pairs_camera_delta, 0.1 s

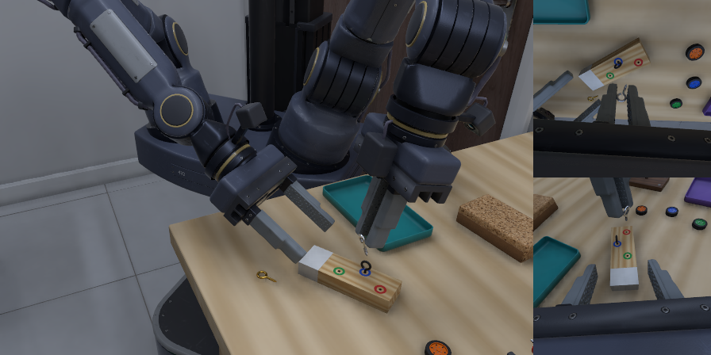R 53 72 618, 72 68 -14, -55 44 -71, 64. L 119 60 557, -25 86 44, 34 50 -80, 13. Camera 432, 0 -85 -52

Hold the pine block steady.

R: position x=+4 y=+4 z=-3 rotation rx=-0.4 ry=+1.1 rz=+0.1 grip=-3 | L: position x=+17 y=+17 z=-2 rotation rx=-3.4 ry=-2.6 rz=+9.0 grip=-13
